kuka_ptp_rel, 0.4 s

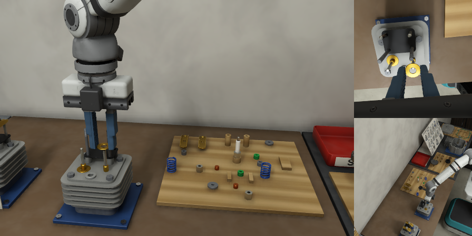R joints -54 37 84 0 58 54, 417 491 153, 0 0 -100, 1 -100 0, 23. Torso joints 534. Base. Camera -137 285 450, 91 12 -40, 13 -99 0

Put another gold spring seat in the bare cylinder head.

PTP_REL {A1 0.07, A2 0.47, A3 0.52, A4 -0.01, A5 -1.01, A6 -0.06}
GRIP(14.1)
